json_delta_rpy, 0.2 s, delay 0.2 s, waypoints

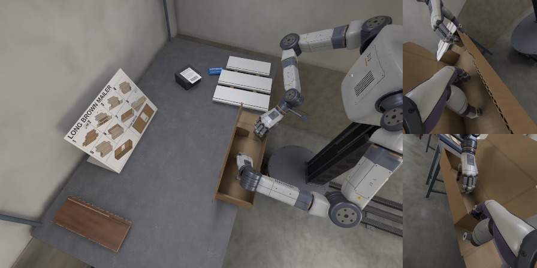R 406 90 53, 12 12 -98, 72 67 17, 30, tips 15 24 124, 21 69 125, 4 69 125, -12 70 122, -28 73 110. L 502 293 17, 26 -5 -96, 13 99 -2, 81, tips 15 1 124, 21 -94 125, 4 -94 125, -13 -95 121, -27 -94 108. Base. Camera 610 689 982, 10 -49 -86, -98 -20 0

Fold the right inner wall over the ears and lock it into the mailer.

{"right": {"position": {"x": -11.4, "y": -4.3, "z": -2.0}, "rotation": {"roll": -0.2, "pitch": -0.2, "yaw": -16.1}, "thumb": {"thumb_x": -0.2, "thumb_y": -0.2, "thumb_z": 0.0}, "index": {"index_x": 0.0, "index_y": 0.2, "index_z": 0.0}, "middle": {"middle_x": 0.0, "middle_y": -0.2, "middle_z": -0.5}, "ring": {"ring_x": 0.2, "ring_y": -0.9, "ring_z": -0.6}, "little": {"little_x": 0.0, "little_y": 0.3, "little_z": 0.0}}, "left": {"position": {"x": -0.9, "y": 1.1, "z": -10.5}, "rotation": {"roll": 0.8, "pitch": 0.3, "yaw": 0.0}, "grip": 0.82, "thumb": {"thumb_x": 1.8, "thumb_y": -1.9, "thumb_z": 0.7}, "index": {"index_x": 2.6, "index_y": -0.1, "index_z": 0.2}, "middle": {"middle_x": -0.5, "middle_y": 0.5, "middle_z": -0.2}, "ring": {"ring_x": 0.0, "ring_y": -0.2, "ring_z": 0.0}, "little": {"little_x": -0.9, "little_y": -2.7, "little_z": -0.4}}}
